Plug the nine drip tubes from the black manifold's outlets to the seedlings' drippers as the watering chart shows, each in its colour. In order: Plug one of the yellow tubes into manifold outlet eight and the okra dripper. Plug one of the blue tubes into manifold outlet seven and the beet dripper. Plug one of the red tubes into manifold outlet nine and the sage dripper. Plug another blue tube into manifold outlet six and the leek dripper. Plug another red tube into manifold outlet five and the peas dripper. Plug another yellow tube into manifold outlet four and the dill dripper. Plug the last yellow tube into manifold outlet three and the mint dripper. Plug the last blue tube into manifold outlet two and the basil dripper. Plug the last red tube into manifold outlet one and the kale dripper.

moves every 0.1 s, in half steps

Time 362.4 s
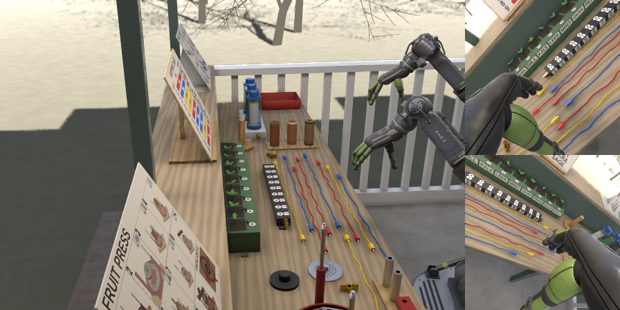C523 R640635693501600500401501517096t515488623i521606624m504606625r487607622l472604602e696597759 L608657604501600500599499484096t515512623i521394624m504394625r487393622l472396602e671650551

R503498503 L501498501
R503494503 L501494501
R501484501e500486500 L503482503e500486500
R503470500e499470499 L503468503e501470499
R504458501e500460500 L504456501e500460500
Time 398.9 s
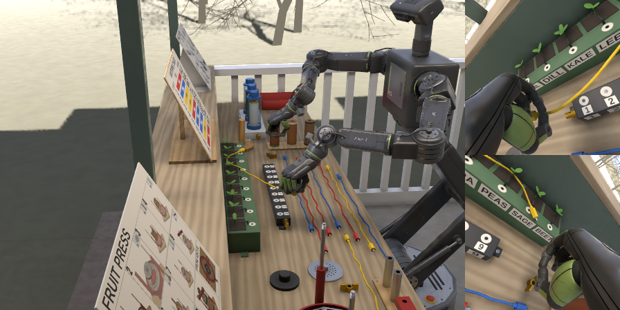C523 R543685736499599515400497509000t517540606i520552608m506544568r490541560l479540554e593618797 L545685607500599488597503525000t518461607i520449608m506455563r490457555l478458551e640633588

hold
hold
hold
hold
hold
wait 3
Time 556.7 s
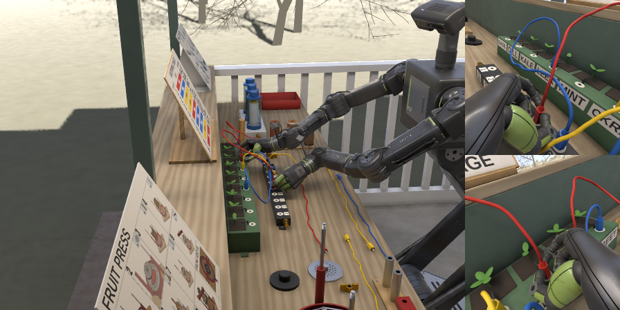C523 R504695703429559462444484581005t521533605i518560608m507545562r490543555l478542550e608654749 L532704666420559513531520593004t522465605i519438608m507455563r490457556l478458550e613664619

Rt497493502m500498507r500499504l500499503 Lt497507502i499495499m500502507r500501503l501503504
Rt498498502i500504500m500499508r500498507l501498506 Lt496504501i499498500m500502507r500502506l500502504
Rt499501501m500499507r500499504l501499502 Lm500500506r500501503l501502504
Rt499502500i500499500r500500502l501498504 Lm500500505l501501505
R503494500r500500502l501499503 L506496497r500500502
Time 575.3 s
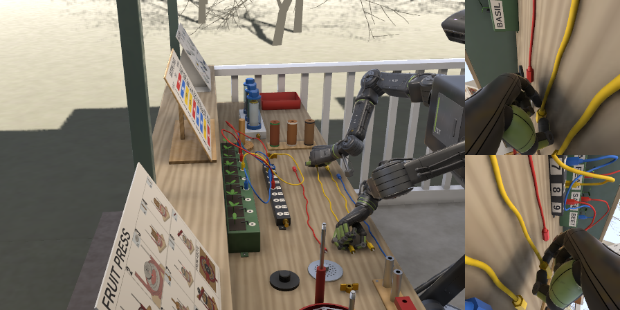C523 R583709718497567574400500496002t518535605i518559607m506545563r490544556l478542551e640626733 L587715572504567426600501506007t517469606i518436607m507457574r490460566l479461560e602640545

L506510500i500504501
Li501504501
Li501505501
Lt501503500
Li501505500
Li501506500
Lt501497499i501504498
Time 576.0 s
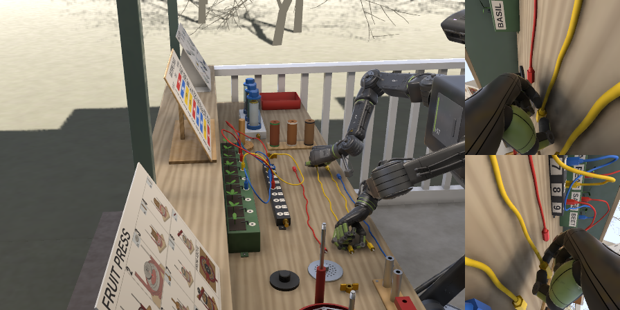C523 R583710718497567574400500496002t518535605i518559607m506545563r490544556l478542551e640626733 L586714572503567426600502506007t517470606i518438608m507457574r490460566l479461560e602640545

Lt501488496i502512494m500500498r500499498l500499498
Lt502480491i504518489m500500497r500500497l501500497
Lt502481490i504519488m500500497l501499497
Lt503482490i504519489m500500497r500500497l501499497
Lm500500497r500500497
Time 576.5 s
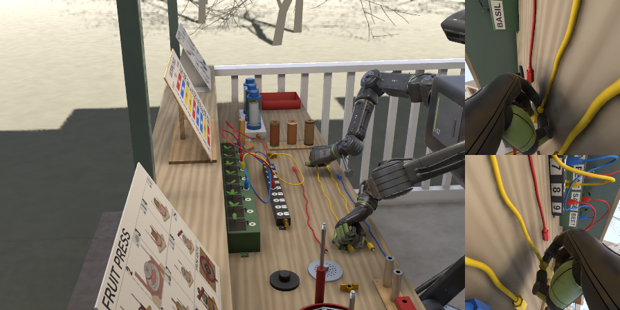C523 R583709718497567574400500496002t518535605i518559607m506545563r490544556l478542551e640626733 L587715572504567426600501506000t518463604i518439606m507457571r490460563l479460556e602640545

L507508499t502484491m500500497l500500498
L507506499m500500497r500500497l500500498
L508490500
L507472502m500500497r500499497l500499498e493480501
L503458503t502486491i504518489m500500497l500499498
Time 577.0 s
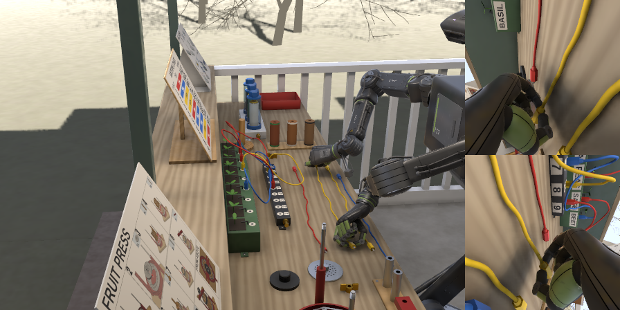C523 R583710718497567574400500496002t518535605i518559607m506545563r490544556l478542551e640626733 L587711572504567426600500506000t519463605i518440607m507456566r490459558l479459553e601639545

L501458504t501490494i503514492r500499497l500499498
L501474501t500494496i502510495m500500497l500499498
L501490499t499495497i502508496m500499498r499499498
Li501508496
Lm500499500r499498500
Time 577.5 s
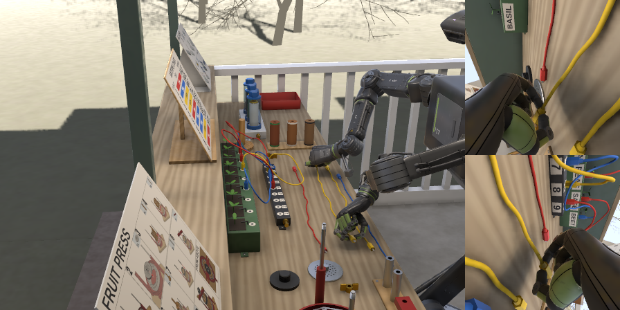C523 R583709718497567574400500496002t518535605i518559607m506545563r490544556l478542551e640626733 L587707573504567426600500506002t519465605i519441607m507456562r490458556l478458551e600635544

Lt500491496i501510496
hold
hold
L500498497
hold
hold
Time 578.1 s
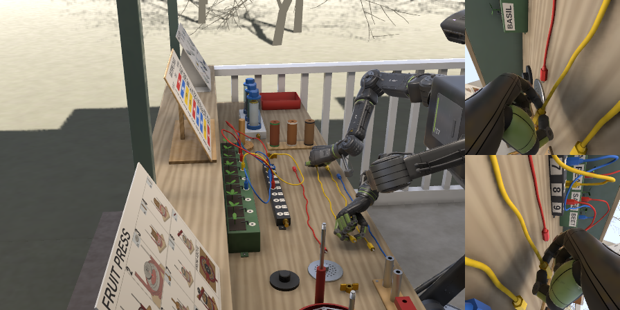C523 R583710718497567574400500496002t518535605i518559607m506545563r490544556l478542551e640626733 L587707573504567426600500506002t518465605i518441608m507455563r490457556l478458551e600635544

hold
R499478499486500500500 L500486497511500500500
R493458498473500498500 L496472499521500502500
R490442496463502499500t500510495i502489494 L492458497531502503500e498454449
R487434493455502499500t500509496i502490495 L490450496538502502500e500434442
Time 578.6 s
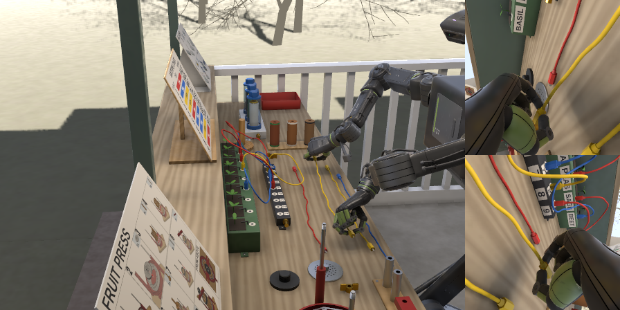C523 R581703717498579562400500497002t517535605i518559607m506545563r490544556l478542551e649621737 L586702573503577436600500505002t518465605i518441608m507455563r490457556l478458551e600630537

R483428488453502501500t500510495i502489494 L487448493538500502500e507436432
R480428483453502501500 L486448491538500502500
R475426474453504501500t500509496i502490495 L483448488538500502500
R469422466452508499500t500510495i502489494 L482446484538498502500
R460422453452510502500t500509496i502490495 L478442480540496503500
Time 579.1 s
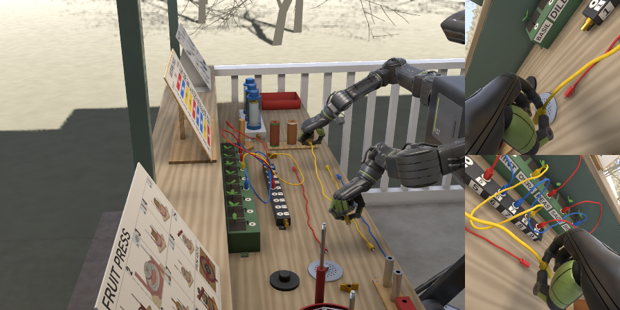C523 R573682709500599517400499502002t517535605i518559607m506545563r490544556l478542551e661616740 L581687572501596471600500506002t518465605i518441608m507455563r490457556l478458551e606617516

R449428444455514502500 L474440476540496503500
R432442441460520502500 L465440470537494503500
R416454442467526504500 L457444467534490503500
R406468441473530504500e407490470 L444452468532486505500
R403478438477534505500e402488462 L434460469530482505500
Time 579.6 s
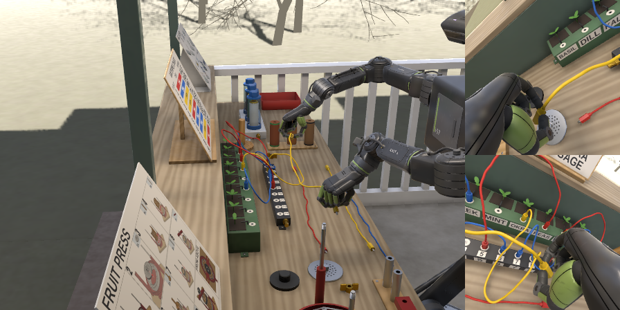C523 R551669692496599484403500525002t516535606i518559608m506545563r490544556l478542551e644614736 L568673565499600504599501516002t518465605i518441608m507455563r490457556l478458551e620613496

R411484428482538507500t501510495i502489494e402488453 L424470470524480505500
R425486417484542510500t502512494i503487493e406494446 L420480472518478505500
R442486406486544511500t502514492i503486491 L423484475517474506500t500489495i502510495
R456488397486544511500t503516491i502484490 L427484479518470507500t500487493i502512493
R465492392486542511500t503518490i498484489 L442486484517468509500t501485492i503514492
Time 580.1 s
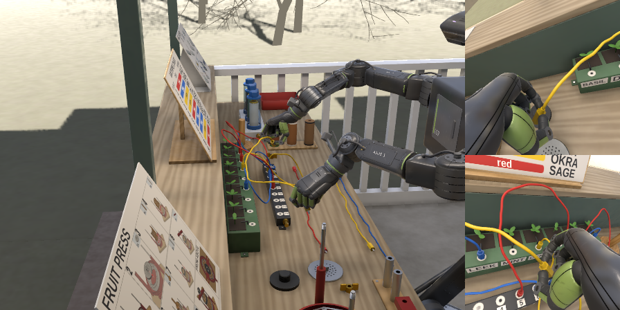C523 R532666666479594474421499561001t516536605i519559608m506545563r490544556l478542551e619613720 L546668559491597521592500540002t518465605i518441608m507455563r490457556l478458551e620614496

R471498389486538511500t504520488i502481486 L459488489515466510500t501483490i503516490
R476506384487530513500i504481486e426512410 L476490495515464510500t501484491
R481512382489524511500e435516404 L489490500515464510500t500489494i502512493m500499499r500500499e494504508
R482518381490518513500t503518490i503482488e445522400 L499486504515466513500t501492496i501509495e491504508
R485524381490514513500t502514492i502485490l501500500e454526397 L507488507517468514500
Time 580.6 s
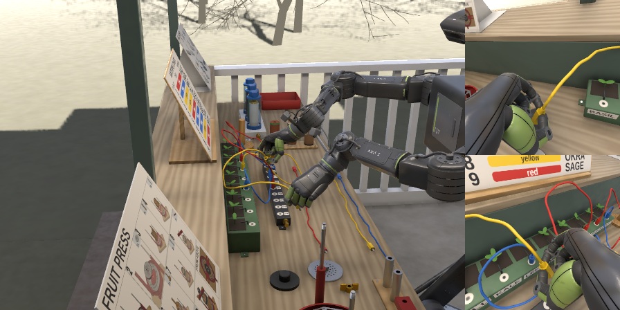C523 R525670634463588471438500578001t517536605i519559608m506545563r490544556l478542551e600617695 L540665559472592529574501567002t518465605i518441608m507454562r490457555l478458551e617616499

R483526382488512514500t503516491i503483489e462530395 L520486514520472517500
R482522387488510517500t502513493i502487491m500501499r499500499l500501499 L528488520521476522500
R479526398486508520500t502509496i501490494 L524508522518484522500
R473526412481506527500t502511494i501488492 L514528523517490520500m500501501
R466528427477504534500t503514493i499486491m500500501l501500500 L508538523514496514500
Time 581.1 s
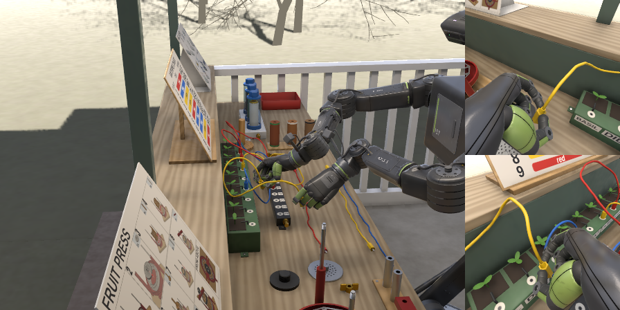C523 R517677605445575463444500583002t517536605i519559607m506546562r489544555l477543550e594627670 L544667564451579538562500579002t518465605i520441608m507455562r490457555l478458550e618623499

R463532444475500538500t503516491i502484489e511566451 L505540517510500510500
R464542477477500534500t502518490i503483488e520580475 L503534511506500509500
R467552509481500527500t502520488i504481487e527582493 L501528507503500506500
R480544531491498517500e524564510 L501520504
R492530538497498508500t503521487i504480487e517540520 L501512501
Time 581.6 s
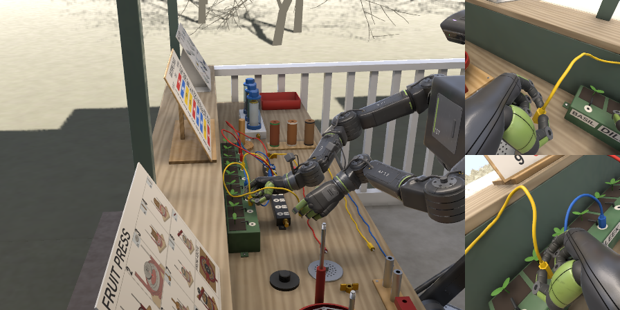C523 R509688602430554453444500583001t518536605i519559607m506545563r489544555l478542550e598645663 L544676566447574541562500579002t518465605i520441608m507455563r490457555l478458550e619629500

R498514527t503519489i504482488e510520516 L503506500
Rt502515492i503485491m500500499
Rt501510495i502489494r500500499
Rt501509496i502490495 L501498501
Rr501500500
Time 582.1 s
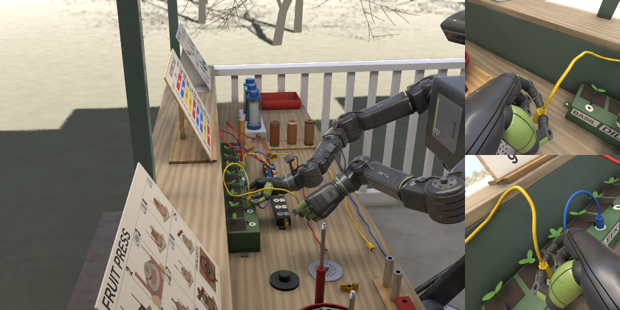C523 R508689604430553453444500583002t518536606i518559608m506545562r490544555l478542550e600648666 L544676566447574541562500579002t518465605i520441608m507455563r490457555l478458550e619630500

hold
R503498506 L503496506
L503496506
hold
hold
R503502500
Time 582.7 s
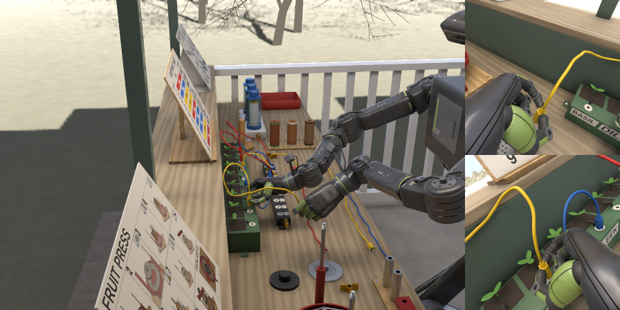C523 R508690605430553453444500583002t518535606i518559608m506545562r490544555l478542550e600648666 L544676567448575541562500579002t518465605i520441608m507455563r490457555l478458550e618630500

R503506497e506514489
R503508497e509518489
R503508500e507516490
R504510499510500504500
R506510497518502507500
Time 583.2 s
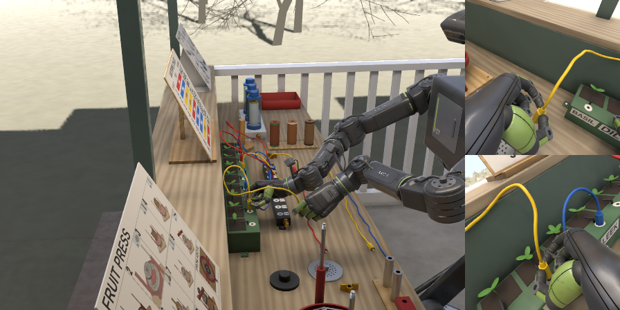C523 R509692604429554454444497583002t519535606i518559608m506545562r490544555l478542550e601651664 L544676567448575541562500579002t518465605i520441608m507455563r490457555l478458550e618630500

R504506499t500511494i502489494m500500501r499500500
R503504500504500501500t500514493i502487493
Rt501516491i503485491 Lt502491496
Rt501518490i504483490
R503502503501500499500t501520487i504481487
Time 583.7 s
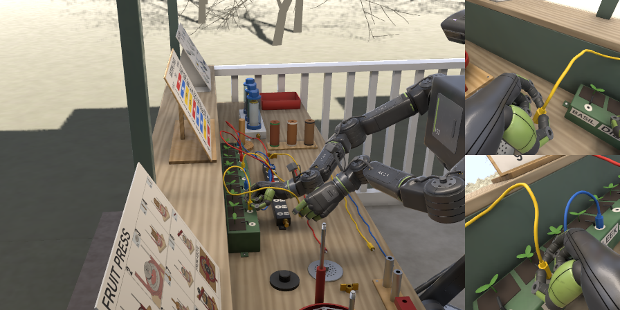C523 R509693604427554458445490583001t519536606i518559608m506545563r490544555l478542550e602652662 L544676567448575541562500579002t519465605i520441608m507455563r490457555l478458550e618630500

R503504503509500497500t502521487i505480487
R504506501518500496500
R506510503518502499500t501521487
R506514503511502503500
R506520503
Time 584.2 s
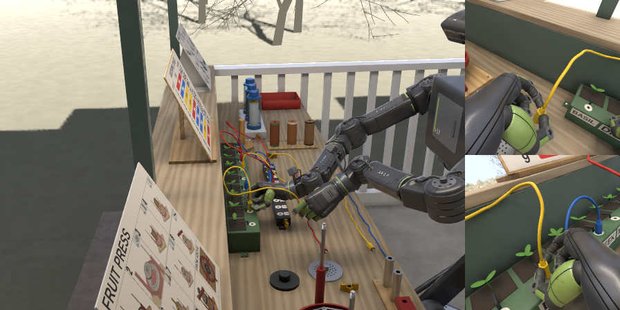C523 R509694604427559465445481581001t521537606i518559608m506545563r490544555l478542550e601651659 L544676567447574541562500579002t519465606i520441608m507455563r490457555l478458550e618630500

R504522504503500500500
R504526504
R504528504
R503522503
hold
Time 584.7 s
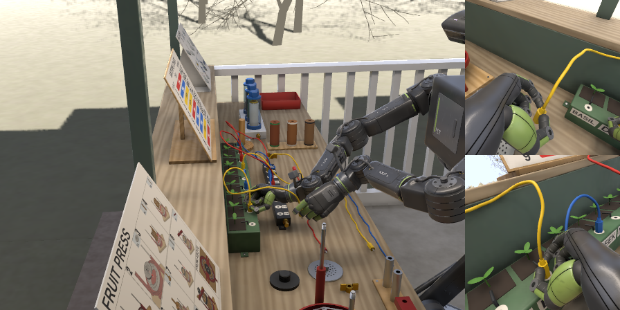C523 R509695604426558465445479581000t522537605i518559607m506545563r490544555l478542550e602652657 L544676567447574541562500579002t519465606i520441608m507455563r490457555l478458550e618630500

hold
R504508504
R501500504t499519488i504480487l500499501
R501498504t498513492i503486491m500499502r500498502l500498502
Rt497502498i501497497m500498507r500499503l501498506 L503496503
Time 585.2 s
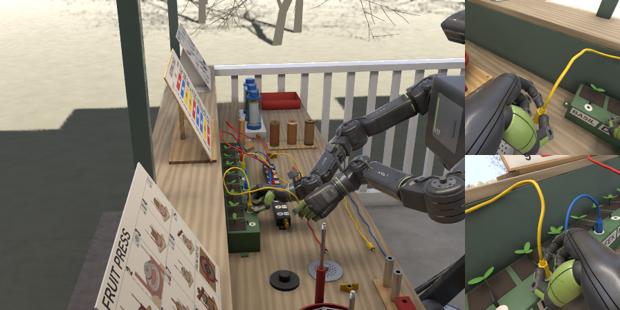C523 R509695604427559466445479581000t522537605i518559607m506545563r490544556l478542551e602652658 L544676567448575541562500579002t519465606i520441608m507455563r490457555l478458550e618630500

Rt496492501i499506500m500500508r500498509l501498505
Rt495491501i498508500m500499509r500499505
Rt496491502i499508501m500500502l501498503
Rt498495501i499504501m500500502r500500502l501499503
Rt500499500i500500501m500500502l500500502
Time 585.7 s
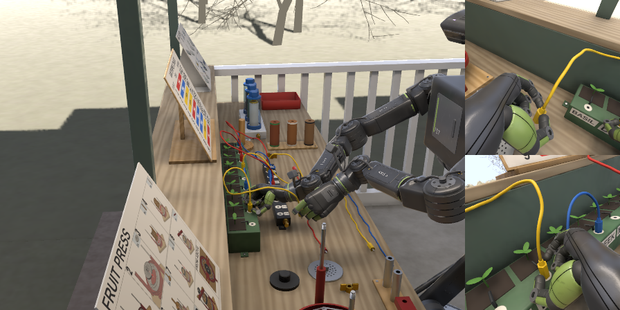C523 R509695604427559466445480581014t517526607i517567608m506544572r490541564l479538558e602652658 L544676567448575541562500579002t519465606i520441608m507455563r490457555l478458550e618630500

Ri500499500r500500502
Rr500500502l500501501
R503494503t500501500
R514484509r500499501
R525468517e492488541
R536448526500494494500e489476566
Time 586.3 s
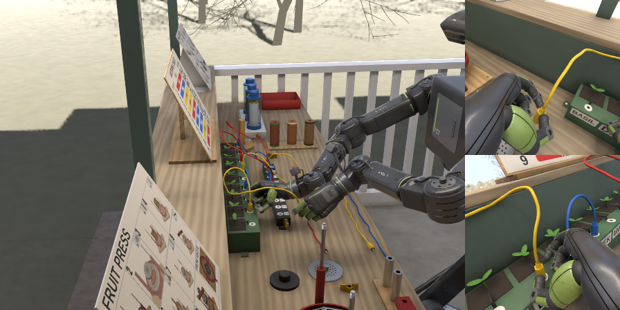C523 R511693605427559465445480581013t517527607i517566608m506543574r490541566l479539559e601651663 L544676567448575541562500579002t519465606i520441608m507455563r490457555l478458550e618630500

R542432532502488487500e492468580
R549420542505482482500e496454593
R554422553507478476500e501446602
R560448570509478475500e515454605
R565478587509482478500e532466608
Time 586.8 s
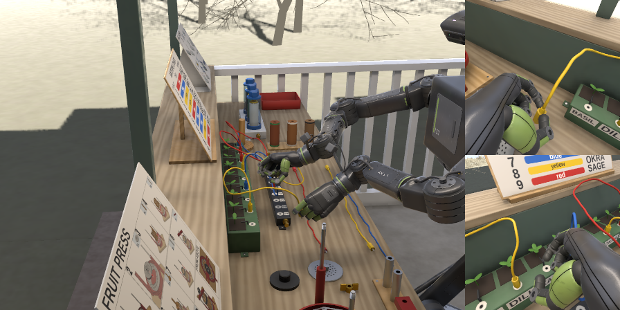C523 R526675618445573459430487570012t517528607i517566608m506543574r490540566l479539559e602640689 L544676567448575541562500579002t519465606i520441608m507455563r490457555l478458550e618630500

R565496596509486480500e544474603
R564502597509488483500e552476597
R564506597509488483500e559472593
R564506597509488483500e566468589
R564506597509488480500
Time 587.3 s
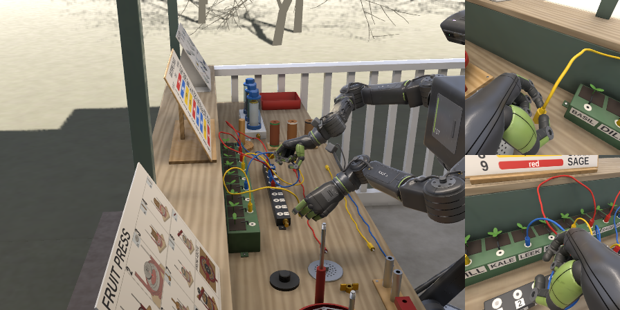C523 R542676641461583459422493562012t517528607i517566608m506543574r490540566l479539559e617632716 L544676567448575541562500578002t519465606i520441608m507455563r490457555l478458550e618630500

R562506593507490482500
R551502576507492487500
R537502553506492492500
R519500526503496494500
hold
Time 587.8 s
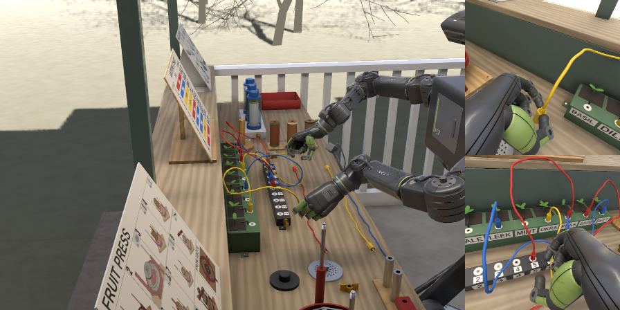C523 R556678662475589462417500555012t517528607i517566608m506543574r490540566l479539559e632627729 L544676567447575541562500579002t519465606i520441608m507455563r490457555l478458550e618630500

hold
hold
hold
hold
R501498496
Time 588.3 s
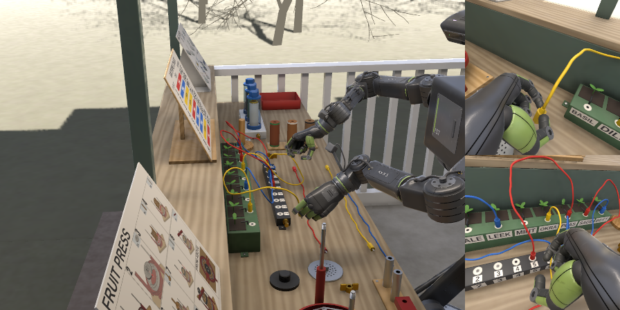C523 R555678662475589462417500555012t517528607i517566608m506543574r490540566l479539559e632627729 L544676567448575541562500579002t519465606i520441608m507455563r490457555l478458550e618630500

R501498496
hold
hold
hold
hold
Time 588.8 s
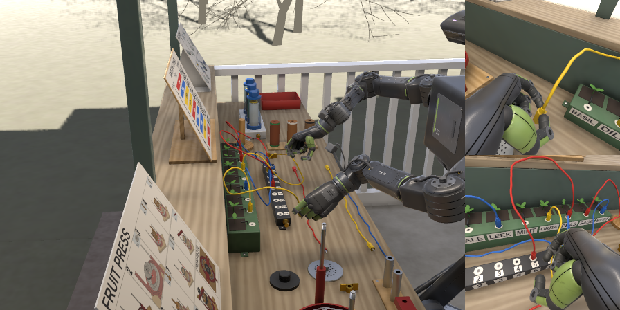C523 R555678662475589462417500555012t517528607i517566608m506543574r490540566l479539559e632627729 L544676567448575541562500579002t519465606i520441608m507455563r490457555l478458550e618630500

B500497500
B500487500
B500474500
B500462500
B500453500
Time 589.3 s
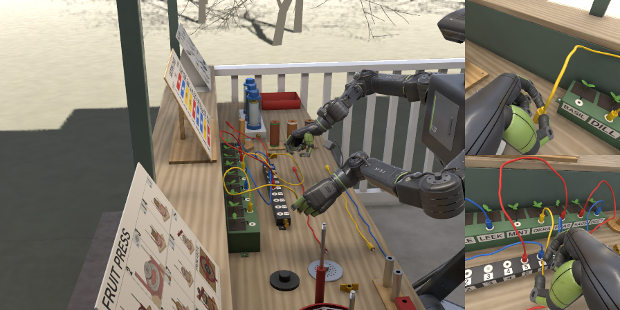C523 R555678671475589463417500555012t517528607i517566608m506543574r490540566l479539559e632627739 L544676576448574541562500578002t519465606i520441608m507455563r490457555l478458550e618630511

B500448500
Lt502490495i500509495 B500446500
B500449500
B500455500
B500465499
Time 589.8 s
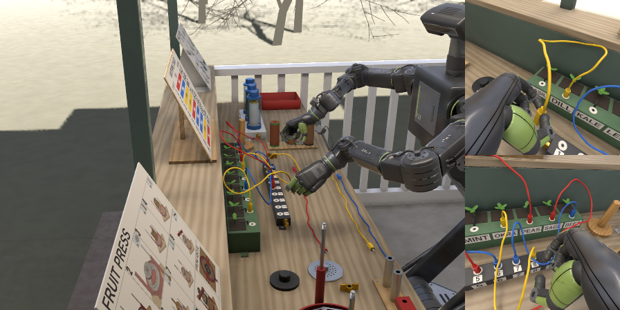C523 R554678700475589462417500555012t517528607i517566608m506543574r490540566l479539559e630627767 L542676606448575541562501579002t520465606i518441608m507455563r490457555l478458550e617630538

B500477499
B500490500
hold
hold
hold
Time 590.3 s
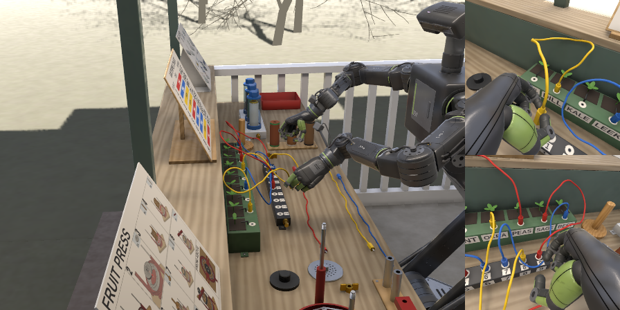C523 R553678705475589462417500555012t517528607i517566608m506543574r490540566l479539559e629627773 L542676610448574541562500579002t520465606i518441608m507455563r490457555l478458550e617630544

hold
hold
hold
hold
hold
